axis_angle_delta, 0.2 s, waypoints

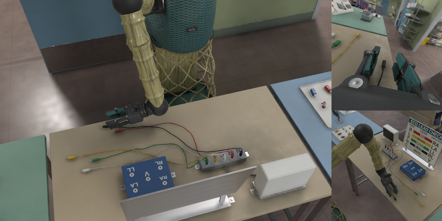R 612 -489 54, -12 -95 -30, -99 13 0, 44. Camera 1608 -419 1275, -63 12 -77, 21 98 -3

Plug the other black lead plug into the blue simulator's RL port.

position: -0.1 0.0 -0.7; rotation: 0.33 -0.74 0.58 0.1
